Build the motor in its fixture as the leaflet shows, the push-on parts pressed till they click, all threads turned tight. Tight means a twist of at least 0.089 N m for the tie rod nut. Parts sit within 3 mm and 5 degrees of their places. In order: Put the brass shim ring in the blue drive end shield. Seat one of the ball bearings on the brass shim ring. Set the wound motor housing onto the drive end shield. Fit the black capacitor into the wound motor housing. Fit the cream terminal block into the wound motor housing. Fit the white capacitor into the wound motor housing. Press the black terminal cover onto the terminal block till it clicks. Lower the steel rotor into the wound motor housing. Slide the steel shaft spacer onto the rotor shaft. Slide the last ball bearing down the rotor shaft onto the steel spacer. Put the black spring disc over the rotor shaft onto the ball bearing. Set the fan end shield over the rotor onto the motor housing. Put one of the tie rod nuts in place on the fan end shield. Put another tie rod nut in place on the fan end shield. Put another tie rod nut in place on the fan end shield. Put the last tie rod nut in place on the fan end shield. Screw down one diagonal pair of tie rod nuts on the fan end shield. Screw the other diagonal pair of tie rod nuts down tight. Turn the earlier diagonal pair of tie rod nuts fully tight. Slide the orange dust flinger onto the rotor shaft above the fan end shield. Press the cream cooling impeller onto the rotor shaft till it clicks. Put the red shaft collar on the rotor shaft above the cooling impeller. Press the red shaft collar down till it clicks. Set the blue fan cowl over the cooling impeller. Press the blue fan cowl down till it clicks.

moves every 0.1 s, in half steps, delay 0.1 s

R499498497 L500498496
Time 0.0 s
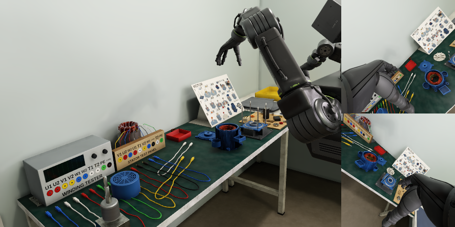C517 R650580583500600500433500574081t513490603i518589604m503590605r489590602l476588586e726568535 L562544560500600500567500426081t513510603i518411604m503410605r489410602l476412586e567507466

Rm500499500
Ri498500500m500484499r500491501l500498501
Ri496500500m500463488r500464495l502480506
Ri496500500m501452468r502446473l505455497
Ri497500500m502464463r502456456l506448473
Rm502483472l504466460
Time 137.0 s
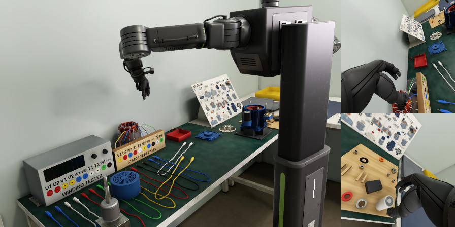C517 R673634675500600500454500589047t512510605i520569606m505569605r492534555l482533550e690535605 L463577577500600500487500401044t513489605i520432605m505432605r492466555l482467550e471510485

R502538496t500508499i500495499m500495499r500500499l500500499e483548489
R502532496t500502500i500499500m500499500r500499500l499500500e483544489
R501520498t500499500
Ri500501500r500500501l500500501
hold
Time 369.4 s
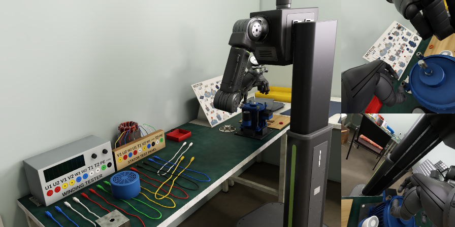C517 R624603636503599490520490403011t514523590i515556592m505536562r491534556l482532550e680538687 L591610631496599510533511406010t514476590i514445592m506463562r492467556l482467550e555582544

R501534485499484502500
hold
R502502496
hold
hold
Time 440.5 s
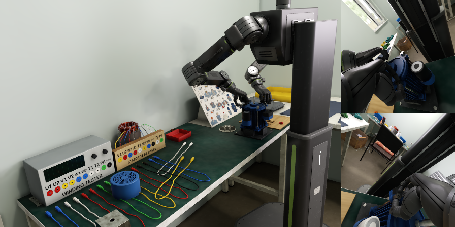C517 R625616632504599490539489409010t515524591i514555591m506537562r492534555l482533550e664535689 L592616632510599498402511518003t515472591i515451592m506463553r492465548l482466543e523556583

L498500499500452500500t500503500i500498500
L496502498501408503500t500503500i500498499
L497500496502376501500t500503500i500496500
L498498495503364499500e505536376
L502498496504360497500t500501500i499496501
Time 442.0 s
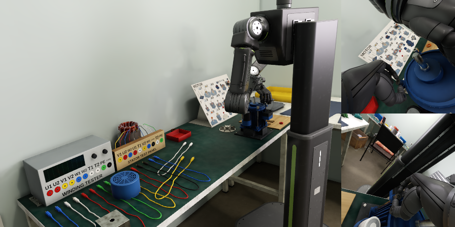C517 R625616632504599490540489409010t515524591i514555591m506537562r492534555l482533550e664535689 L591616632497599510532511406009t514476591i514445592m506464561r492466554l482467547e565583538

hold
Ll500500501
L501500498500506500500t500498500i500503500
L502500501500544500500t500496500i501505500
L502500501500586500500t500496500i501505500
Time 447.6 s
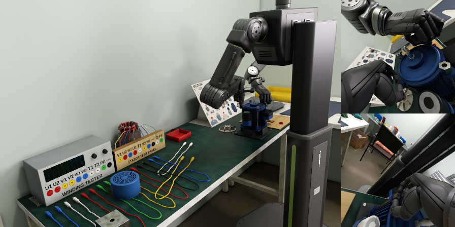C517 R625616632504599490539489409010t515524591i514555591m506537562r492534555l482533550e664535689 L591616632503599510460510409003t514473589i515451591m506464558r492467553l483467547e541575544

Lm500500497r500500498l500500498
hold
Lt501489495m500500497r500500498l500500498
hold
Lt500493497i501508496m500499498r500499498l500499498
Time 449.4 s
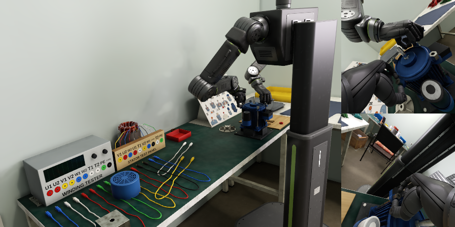C517 R625616632504599490540489409011t515523591i514556592m505537562r492534555l482533550e664535689 L591616632507599508439511422010t515477590i515444591m506464559r492467553l482467547e529568552

R500466504 L503464490r500500502
R495454520500504500500 L506454474m500500501l501500501
R489460541501512498500 L514460453l501500501
R476474559501518498500 L525474434
R464486565500522500500e509484504 L537488429500498500500
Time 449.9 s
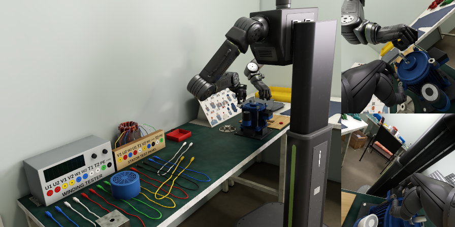C517 R625611634504599490538489408011t515523591i514556592m505537562r492534555l482533550e667532691 L591611630507599508439511421010t514477590i515444591m505464562r492466555l482467549e528566549

R449496560500522500500 L552496434
R439500548500522500500 L564500447
R433506532500520500500 L569504463500498500500
R436510518502518501500 L570510481
R449510509502514501500 L555510491
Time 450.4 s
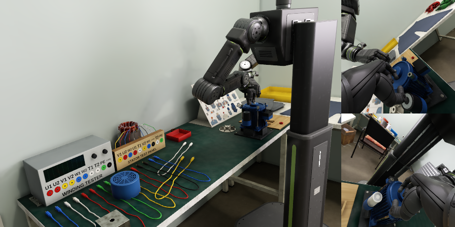C517 R613609647503599489522488403011t515523591i514556592m505537562r492534555l482533550e665531691 L602609617507599509440511421010t514477590i515444591m505464562r492466555l482467549e534569541

R470506501 L535508497
hold
hold
hold
R501500498
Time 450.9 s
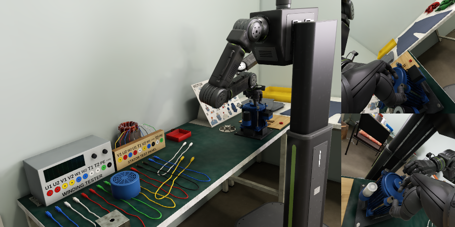C517 R607610648502599489516489402011t515523591i514556592m505537562r492534555l482533550e661533690 L610610616507599509440511421010t514477590i515444591m505464562r492466555l482467549e540574541

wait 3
R504510502t500501500 L496510500499502502500
R506522505t500504499i500497499 L491520500t500497499i500503499
R508530506t500501500i500499500 L491528500t500499500i500501500
R505530503t500504498i501496498m500500499r499500499e495510496 L496528498500502500500t501496499i501504499
Rt500499500i500500501m499500500r499500500 L499520497t500501501i500500501
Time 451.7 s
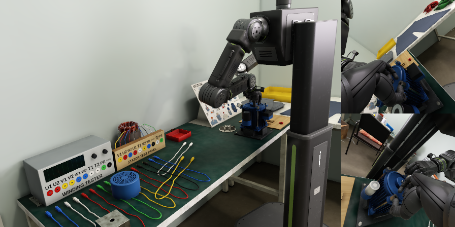C517 R607613649502599489516489402008t515525590i515555591m505537562r492534555l482533550e661534690 L608613616506599508439510421008t514475590i515445591m505464562r492466555l482467549e539573541

R501510498
Rm500500501
Ri500501500
hold
R503498499
Rt500505500i500495500 Lt500495500i500505500
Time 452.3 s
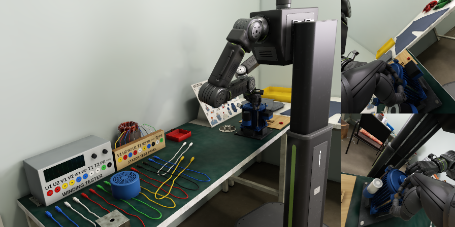C517 R607616649502599489516489402009t515524590i515555592m505537563r491534555l482533550e660535689 L608616616506599508439510421009t514476591i515445592m505464562r492466555l482467549e539573541

R501498498502502501500 L504500500
L504500502500502500500i500505500
R501500498500502500500i501497500 Li500500499
R501500498500526500500t500501499i501496498m500500499 L503498499500518500500t501501499i501503498
R503500499500570500500t501505496i502492495m500500497r500500497l500500498 L503500499500546500500t501496497i501507496m500500498r500500498l500500499
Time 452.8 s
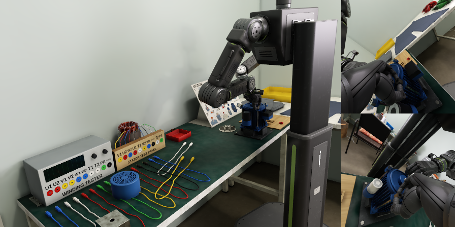C517 R607616649501599490515490402003t515528591i515551592m505537563r491534555l482533550e661535689 L608616616506599508438510422003t514472591i515449592m505464562r492466555l482467549e539573541

R502500501500610500500t501509494i502489493e604492502 L502500501500570500500t501491494i502511494m500500497l500500498
R503500504500632500500i501490495m500500497 L502500501500584500500t501490495r500500497
R505498504499628502500t501511495i501489495m500500497r500500498l501500498e589470499 L502498501500582500500t501489495i502511495m500500497l500500498
R504498502499606502500r500500498 L500498500498568499500r500500498l500500498
R504498502498584504500m500500497r500500498l501500498e538474501 L500498500498554499500m500500497r500500498
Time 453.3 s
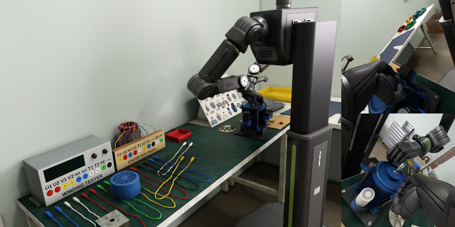C517 R607616649495600493441491420003t515529589i515550592m505537558r491534552l482533547e678533690 L609616616509599505408510462002t514473590i515451591m505464558r492467552l482467547e528567557

R502496496496568503500i503488493r500500498l500500498e554514484 L500498500498546499500i502511494r500500498l501499498
R501496494496566503500 L500500500500546500500
R503498495497580501500m500500498r500501498l500500498 L501500498500554500500m500500498r500500498l500499498
R505500498500598500500 L501500498500562500500
R503500504502618501500i496494497m500500498r500501498l500501498 L502498496500574500500
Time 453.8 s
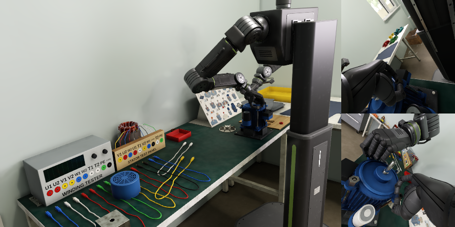C517 R608616649492599494411490456000t513528590i522545590m505537555r492534550l482533545e692538685 L609616616510600501401510493002t515472590i515451592m505464556r492467550l483466545e525562571

R501498507504632500500t503511495i496494498m500501498r500501498 L501498498498582499500m500499498r500499499l500499499
R499496511505614503500i497494497 L501498498498570499500
R499496515505574504500t503511495i499491495r500501499l500501500 L500498500498542499500e516490550
Rt501509496i500492495l500501500 Lm500499499r499499499
Rt501510496
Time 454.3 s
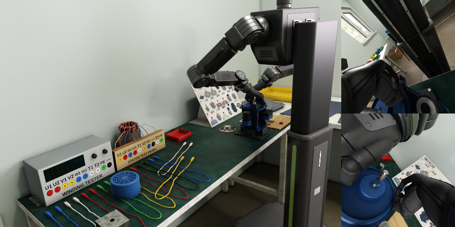C517 R608616648490599503406490532000t516533589i518542590m505538553r492536547l482535543e705559663 L610616616509599496410510542003t513472590i515451592m505463553r492466548l482465543e528560586

Rt501510495i501492495 L499500502500502500500
Rt501511495i501491495
R503500517
hold
Rt500512493i502490493 Lt502492496i502508495r500499499
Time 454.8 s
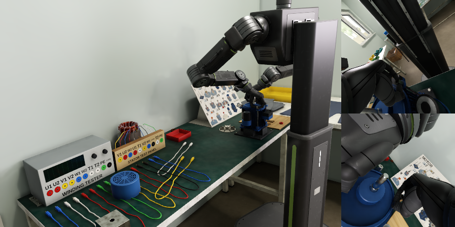C517 R607616648489599503407489534000t516533590i516541591m505538553r492536547l481535543e705561661 L610616616509599496411510543003t513472590i515451592m505462552r491465548l482465543e529559588

Lt501498499i501503499r500499500
L500500500500496500500t500501500i500499500r500501500
Lt500502500i499499500r500501500
Rt500512493 L501500503500488500500t500503500i499498499
L500500504499456502500t500503500i500498499
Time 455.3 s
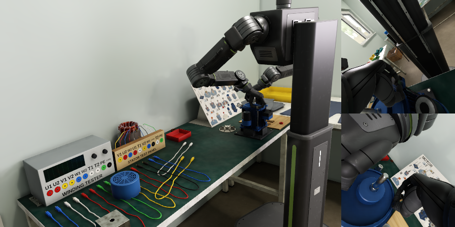C517 R607616648490599503407489535000t516534590i517541591m505538553r492536547l481535543e705561661 L609616615510599496410511542005t513473590i515449592m505462552r491465548l482465543e528559587

L500502504499420502500t500503500i500497499
L501500503500394500500i500497500
L501500503501384498500
L501498503501382498500
L501498503503382499500i500501500
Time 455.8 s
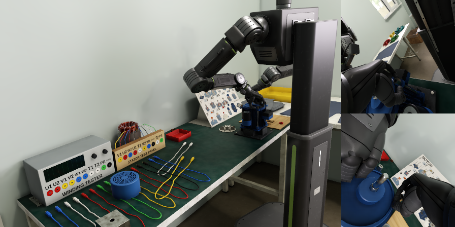C517 R608616648490599503407489535000t516534590i517541591m505538553r492536547l481535543e705560661 L609616616509600501402510482010t513476590i515445592m505462552r491465548l482465543e524562572

L502498501502380501500i499500500m500501502r500500501l500500501
L501500503502380501500t501500500m500501505r500502502l500502502
L499500502502378501500r500501505l501502505
L499500502502378501500m500500505l500501503
L500498500502378501500m500500505r500500503
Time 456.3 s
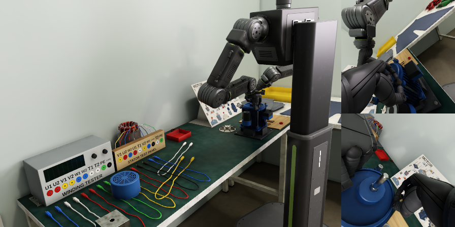C517 R608616648489599503407489535000t516534590i517541591m505538553r492536547l481535543e705560662 L609616616506600508449510414010t514476590i514445592m505463557r492467551l482466546e538573543

L498498499501386503500r500500502l500500501
L498500499501420503500m500500503r500500502
Ll500500501
Rt500512493 L500500504501484503500r500500502l500500501
Ll500500501
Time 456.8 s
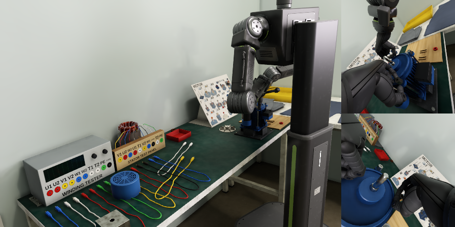C517 R608616648489599503407489534000t516534590i517541591m505538553r492536547l481535543e705560662 L608616615500599511507511401010t514476590i514445592m505463562r492467554l482466548e566579526

hold
Ll500500501
Rt500510494i501492494m500500501
Rt499501498i500501498m500499504r500499503l500500501 Ll501501501
Rt498492501i498511500m500500505r500497505l501498504
Rt498489501i498514501m500499507r500499505l501498506
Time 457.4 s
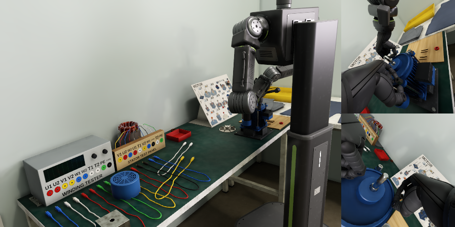C517 R608616648489599503407489535000t516534590i517541591m505537554r492536548l481535543e705560662 L608616615499599511508511401010t514476590i514445592m505463562r492467555l482467550e567579526

Rt498489501i497514501m500499506 Lr500499500
Rt499491501i497513502m500500504r500500502
Rt500496500i498509501m500500502r500500502
Rt500499500i499502501l500500501
R499490497i500498500r500500502l500500501
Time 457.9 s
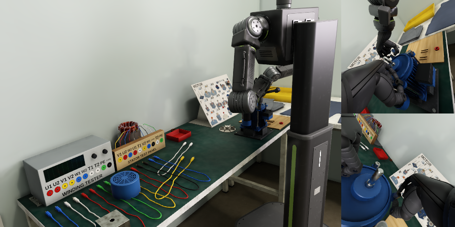C517 R608616650490599504407489535013t514522591i514558591m505537562r492534553l482533549e706560662 L608616616499599510508510401010t514476590i514445592m505463562r492466556l482467550e567579526

R497474496t500501500i501496500
R498470499500490500500
R499478502500474500500
R501490503500460500500
R501496503500454500500
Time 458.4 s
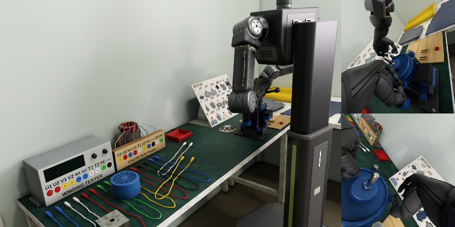C517 R608612650489599503405489530011t514523591i515556592m505536562r492534555l482533550e706557664 L608616616499599510508510401010t514476590i514445592m505463562r492466556l482467550e567579526

R499496502500452500500
R499496502500452500500
R499496502500452500500e482452547
R499496502500452500500
R499496502499452497500
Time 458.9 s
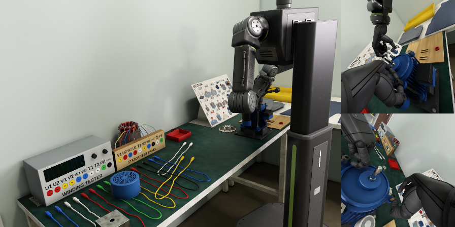C517 R608612651489599500401489495010t514523591i515556592m505536562r492534555l482533550e704549672 L608616616499599510508510401010t514476590i514445592m505463562r492466556l482467550e567579526

R499496502499452497500
R499498502498452499500
R499498502500450500500
R498496504500452500500
R498496504500452500500
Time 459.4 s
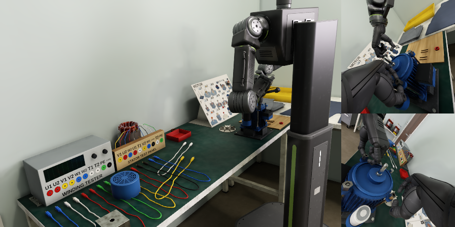C517 R608611651491599496408490461010t514523591i515556592m505536562r492534555l482533550e697539682 L608616616499599510508510401010t514476590i514445592m505463562r492466556l482467550e567579526

R498496504501452498500
R497496501500452500500
R498496499500460500500
hold
hold
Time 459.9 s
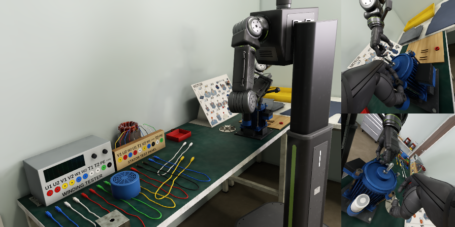C517 R608611652493600493427490433010t514523591i515556592m505536562r492534555l482533550e688533687 L608616616499599510508510401010t514476590i514445592m505463562r492466556l482467550e567579526

hold
hold
hold
hold
R501502494500514500500i500499500
R500506491500528500500t500500499i500498499
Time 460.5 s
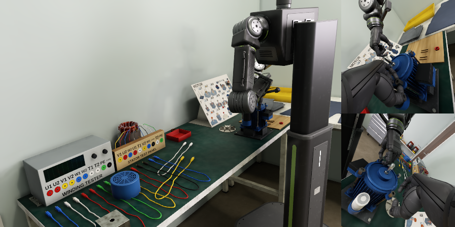C517 R608611652493599493430490430010t514523591i515556592m505536562r492534555l482533550e688533688 L608616616499599510508510401010t514476590i514445592m505463562r492466556l482467550e567579526

R502508487500538500500t500504498i500494498m500500499r500500499l500500499
R500508487500542500500t500501500i499500500m500500501r500500501l501500500
R500508487499544502500i500502501r500500501
R499508488499542502500m500500501r500500501l500500501
R500516491499530502500i500501500
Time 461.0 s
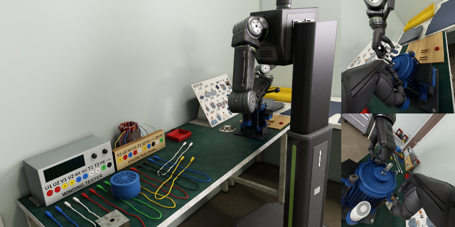C517 R608613650491600495413490452008t514525590i515554592m505536563r492534556l483533550e692535686 L608616616499599510508510401010t514476590i514445592m505463562r492466556l482467550e567579526

R501520494
R502518496
L499500497
hold
hold
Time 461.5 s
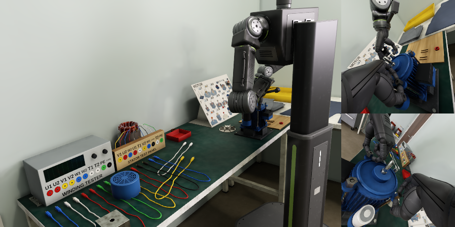C517 R608616650490599495409489461009t514524591i515555591m505536563r492534556l482533550e695540682 L608616616499599510508510401010t514476590i514445592m505463562r492466556l482467550e567579526

hold
R499500497500502500500t500505500i500495500 Lt501495500i501505500
L502500496500502500500
Li501505500
R498498499501502498500i500501500 L501500498500504500500t500503500i501505500
Rt500499499i500497499m500500499r500500499 Lt500503500i500501500
R499500497500502500500t501504496i502493496m500500498r500500498l500500498 Lt500498498i500504497m500500499r500500499l500500499
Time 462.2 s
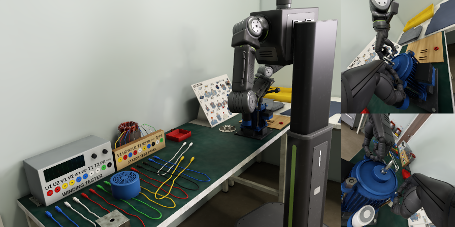C517 R608616650491599496408490462003t514528591i515552592m505536563r492534556l482533550e695541682 L608616616499599510507510401004t515473590i515450592m505463562r492466556l482467550e566579526

R499500497t501508494i502488494m500500497r500500497 L500500496500502500500t501492496i501508495m500500497r500500497l500500498
R501500498502506501500t501509495m500500497l501500498 L500500496500510500500t501489495i502510494
R502498496502518501500t501511495i502489495m500500497r500500498l501501498 L501498498500548500500m500500497l501500498
R502498496500534500500m500500497r500500498 L502498501500592500500t501490496i502511494m500500497r500500498l501500498
R501498498500544500500r500500498l500500498 L502498501500622500500i502512494r500500498e327462603
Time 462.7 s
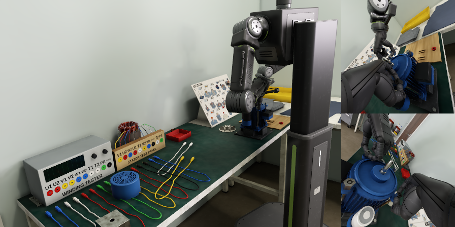C517 R607616650490599496407490465003t514528590i515550591m506536559r492534553l482533548e696543681 L608616616500599510498510401003t514473589i516451591m505463559r492466553l482467548e563579527

R503500499500548500500m500500497r500500498l500500498 L502498501500636500500t502489496m500500497r500500498l500500498
R503500499502550501500 L500500500500640500500r500500498l500500498
R504500500502552501500t503511494m500500497r500500498l500500498 L501500498498640499500
R504500500500552500500 L500500500498640499500m500500498r500500498l500499498
R503500499499552502500m500501498r500500498l500500498 L500500500496640498500e453430678
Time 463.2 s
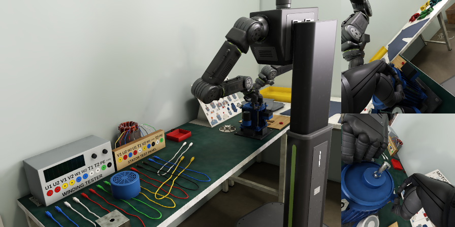C517 R607616650490600499401490494003t514528590i516549591m506536555r492534550l482534545e703552671 L609616616507600507423510436003t513473590i515452592m505463555r492466550l482467545e530568554

R504500497499550502500 L500498500498640499500
R504500497502548501500e502536463 L501498498497634496500t503489495m500499499r500499499l500499499
R504500497500534500500 L501496498499596497500
Rt501511495r500501499l500501499 L499496497499554497500
R501498498500506500500 L499498497
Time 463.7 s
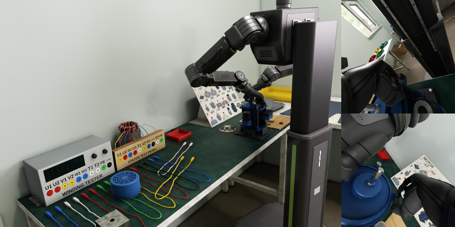C517 R608616650490599503406490532003t515528590i516550592m506537553r492534548l482534543e705560663 L610616616509600496407510535003t515472590i515451592m505462553r492466548l482466543e527558586

Li503512492r499499499
hold
Ri502489493r499501500
R499500497t501505498i501494497r500501500 Lt500495497i501507496
Rt500499500i499500500r500499500 L499498497500498500500t500501500i500501500r501501500
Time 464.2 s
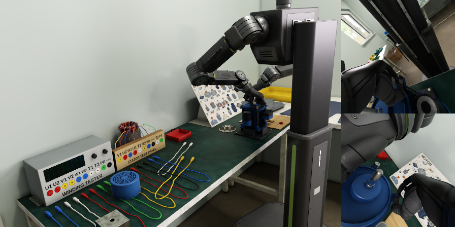C517 R608616650490599503407490535003t515529590i516550592m506537553r492535547l482535543e705560662 L610616616509599496410510543003t515472590i515451592m505462553r491465547l482465543e528557589

R500500496500498500500i499501500r500499500 Li500499500
Rt500498500i499502500 Lt500502500i500498500
R499500497500476500500t500498500i499502500 L498500499500478500500t500502500i500498499
R497500496500440500500t500497500i499503500 L498502499500442500500t500503500i500498499
R497500496500406500500 L496500498500408500500i499497499
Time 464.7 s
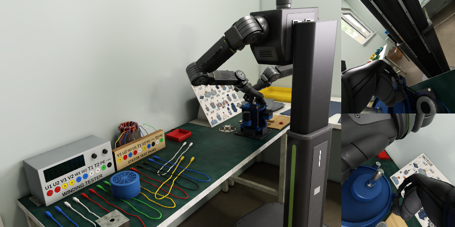C517 R608616650490599503406490532006t515527590i516552592m506537553r492534547l482535543e705559663 L610616616509599496409510540006t515474590i515448593m505462553r492466548l482465543e527557588

R497498496500388500500i500503499m500499504r500500503l500500502 L497500496502390501500i499497500
R498496499499390502500m500499506r500499503l500499502 L497498496503390499500m500500501r500500501l500500501
R497494501498402504500m500499507r500500506l500498505 L497498496503398499500i500499500m500501504r499500503l500500502
R499494506499414502500t499500500i499500500m500500505r500500504l500499503 L499496497503408499500m500500505l500501503
R500498509501414498500m500500503r500500503e404428560 L499498497503410499500m500500505r500500505l500501505
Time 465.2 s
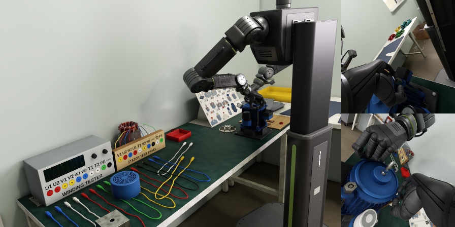C517 R607617648491599496409490461009t515524590i515555591m506536559r492533551l482534545e695542681 L609616616509600502405509471010t515476590i514445592m505462554r492466549l482465544e524562567

R500498509503406499500t499500500r500500502l501500501e422472531 L502498496503404499500m500500505
R498496499500396500500m500500501l501500501e429508512 L500500496502394501500m500501504r500500504l501501503
R497492492496388500500 L498500495502386501500m500501503r500500502l501501502
R497494492496384500500r500500501l500500501 L497498496502382501500l500500501
R499496493497380501500l500500501e390512502 L496498494504380502500r500500501l500500501
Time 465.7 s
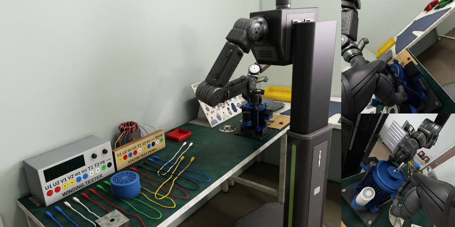C517 R607616650496600492455491411009t514524590i515554591m506536562r492534554l482533548e678535689 L609616616506600508447510416009t515476590i515445592m505463561r492466554l482467549e539574542

R498498495498398499500l500500502 L496500494501396503500
R499498497500434500500 L496500494501432503500
L499500497501466503500
hold
R500500500501498498500
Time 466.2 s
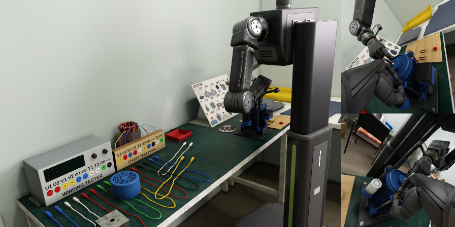C517 R607616649501599489516489402009t514524590i514555591m506536562r492534555l482533550e662537689 L608616615500599510506510401009t515476590i515445592m505464562r492466555l482467550e564579527

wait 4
Li500501500
hold
L501502498
hold
hold
R502498496t500505500i500495500 Lt500495500i501505500
L502500496500502500500
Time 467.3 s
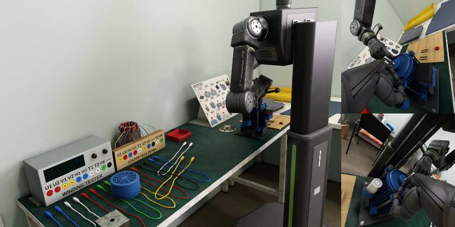C517 R607616649502599490516489402009t514524590i514555591m506536562r492534555l482533550e661537689 L608616616499599510508511401009t515476590i515446591m505464562r492466555l482467550e565579527

R502498496500502500500
Rt500497500i500495500 Lt500502500i500504501
L501500498500502500500t500499498i500503498l500500499
R502500496500502500500t501502498i501497498 Lt501494496i501507496m500500498r500500497l500500498
Rt501508496i501494495m500500498r500500498l500500498 L501500498500502500500t501489494i502510493m500500497l501500498
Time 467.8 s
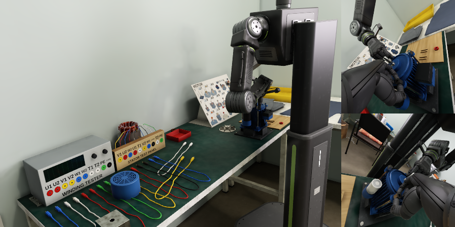C517 R607616649502599489516489402005t514525591i515549592m506536562r492534555l482533550e661537689 L608616616499599511507511401004t515474590i515450592m505464562r492466555l482467550e565579527

R501500498500510500500t501512495i502491494m500500497 L501500498500510500500t501491496i502510495l501500498
R502498501500548500500r500500497l501500498 L500498500500548500500t501490496i502511495m500500497r500500498l501500498
R502498501502592501500t501511495i502489494m500500497l501500498e588492503 L502498501500592500500m500500497r500500498
R502500501502624501500m500500497r500500498 L502500501500624500500i502511494r500500498l500500498
R504500502500634500500t502512495r500500498l500500498e606478496 L502500501500634500500m500500497r500500498l500500498
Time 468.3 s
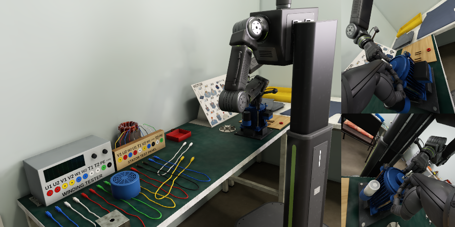C517 R607616649501599490501490401003t514527590i516549591m506536559r492534553l482533548e668537689 L608616616501599510492510401003t515472590i515451591m505463558r492466552l483467547e555578531

R505500503499622502500m500500497r500500498l500500498 L500500500498622499500
R506498501498606504500e567486490 L500498500498604499500t502489495m500500498r500500498l500500498
R504496495496592505500m500500498r500500498l500500498e582528469 L500498500498592499500
R504498493496592505500 L500498500499592497500m500499498r500499498l500499499
R505498494498598504500t502510495i499488493m500501498r500501498l500501498 L501498498498600499500
